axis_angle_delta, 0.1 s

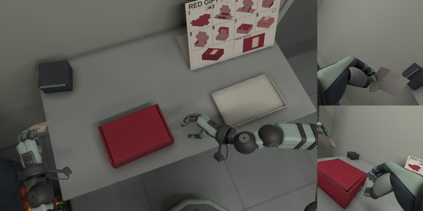R 481 -116 162, 29 56 -77, 95 -6 32, 31, tips 13 18 104, 17 60 105, 3 61 105, -11 62 102. L 720 330 215, 80 -14 -58, -57 10 -81, 0, tips 13 -33 104, 18 -42 105, 4 -42 105, -10 -38 101. Base. Camera 335 109 1038, 29 -20 -93, -52 -85 2

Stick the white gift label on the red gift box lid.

right position: 0.3 0.5 0.0; rotation: -0.92 0.39 -0.07 0.4; gripper: 3.1; thumb: 0.0 0.0 0.0; index: 0.0 0.0 0.0; middle: 0.0 0.0 0.0; ring: 0.0 0.0 0.0
left position: 0.3 0.5 -0.4; rotation: -0.83 0.54 0.12 0.3; thumb: 0.0 -1.0 -0.4; index: -0.1 0.8 -0.4; middle: 0.0 0.2 -0.1
base: 0.0 0.0 0.0
